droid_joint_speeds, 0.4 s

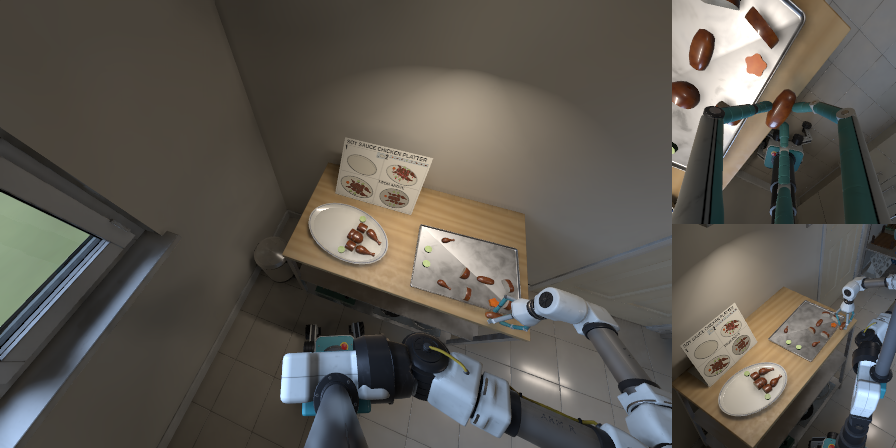R joints 57 128 -87 107 -76 60 -9, 151 -630 78, 0 0 -100, -96 27 0, 32, tips 0 -26 200, 18 10 199, -17 11 199. Torso joints 378. Base. Camera 56 -15 1036, 49 -1 -87, -4 -100 -1

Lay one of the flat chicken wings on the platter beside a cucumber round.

[-0.17, -0.31, 0.43, 0.31, -0.20, 0.12, 0.86, 0.90, 0.000, 0.000, 0.000, 0.000, 0.000, 0.000, 0.000, 0.000, 0.000, 0.000, 0.000, 0.000, 0.000]
